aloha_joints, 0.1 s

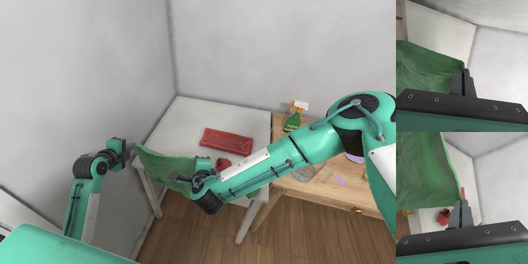R joints 92 -4 -130 107 10 -75 47, 537 143 1027, 82 37 -44, 47 0 88, 2. L joints -8 11 22 124 30 -59 76, 538 416 1025, 88 -1 -47, 47 1 88, 3. Torso joints 790. Base. Head 16 44. Camera 133 25 1585, 69 20 -70, 28 -96 0
[-0.147, 0.191, 0.392, 2.166, 0.522, -1.031, 1.330, 0.02, 1.609, -0.076, -2.263, 1.876, 0.169, -1.307, 0.823, 0.02, 0.790, 0.000, 0.000, 0.000, 0.279, 0.767]

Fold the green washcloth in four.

[-0.116, 0.194, 0.367, 2.112, 0.498, -1.021, 1.331, 0.00, 1.556, -0.038, -2.239, 1.826, 0.140, -1.253, 0.770, 0.00, 0.792, 0.000, 0.000, 0.000, 0.281, 0.767]
